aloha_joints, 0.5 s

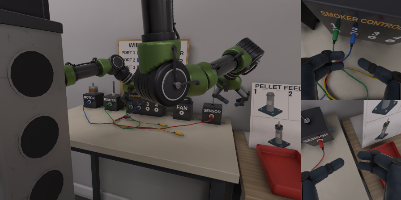R joints 36 -1 110 42 -93 65, 504 -420 133, 48 -23 -85, -27 -96 11, 24, tips 0 -21 129, 12 21 131, -12 20 131. L joints -23 -3 102 23 -60 104, 533 32 78, 48 11 -87, 13 -99 -5, 24, tips 0 21 130, 12 -20 131, -12 -20 131. Torso joints 691. Base. Camera -303 -366 312, 91 34 -22, 35 -93 2
[-0.402, -0.048, 1.787, 0.397, -1.039, 1.822, 0.19, 0.000, 0.021, 0.130, 0.012, -0.020, 0.131, -0.012, -0.020, 0.131, 0.625, -0.022, 1.921, 0.737, -1.628, 1.141, 0.19, 0.000, -0.021, 0.129, 0.012, 0.021, 0.131, -0.012, 0.020, 0.131, 0.691, 0.000, 0.000, 0.000]

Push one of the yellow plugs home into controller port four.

[-0.382, -0.046, 1.811, 0.554, -1.181, 1.571, 0.19, 0.000, 0.022, 0.130, 0.012, -0.020, 0.131, -0.012, -0.020, 0.131, 0.625, -0.022, 1.920, 0.736, -1.628, 1.141, 0.19, 0.000, -0.022, 0.129, 0.012, 0.021, 0.131, -0.012, 0.021, 0.131, 0.691, 0.000, 0.000, 0.000]
